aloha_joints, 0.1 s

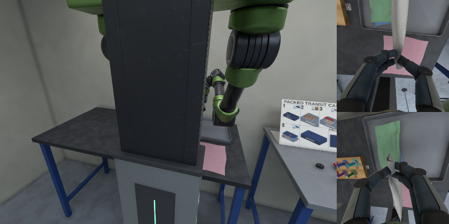R joints -8 27 95 47 -101 114, 620 -44 200, 12 13 -98, 1 -99 -13, 0, tips 0 -12 144, 12 3 145, -12 1 145. L joints -30 10 124 33 -105 136, 423 -42 201, 7 -1 -100, 0 -100 1, 0, tips 0 14 145, 12 1 146, -12 0 146. Torso joints 696. Base. Camera -477 -129 577, 89 26 -38, 28 -96 1
[-0.532, 0.176, 2.158, 0.580, -1.826, 2.378, 0.00, 0.000, 0.014, 0.145, 0.012, 0.001, 0.146, -0.012, 0.000, 0.146, -0.148, 0.480, 1.651, 0.822, -1.762, 1.991, 0.00, 0.000, -0.012, 0.144, 0.012, 0.003, 0.145, -0.012, 0.001, 0.145, 0.696, 0.000, 0.000, 0.000]

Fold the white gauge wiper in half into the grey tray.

[-0.593, 0.234, 2.048, 0.541, -1.732, 2.370, 0.00, 0.000, 0.011, 0.143, 0.012, 0.005, 0.144, -0.012, 0.002, 0.145, -0.060, 0.495, 1.597, 0.866, -1.778, 1.894, 0.00, 0.000, -0.010, 0.143, 0.012, 0.002, 0.144, -0.012, -0.001, 0.145, 0.696, 0.000, 0.000, 0.000]
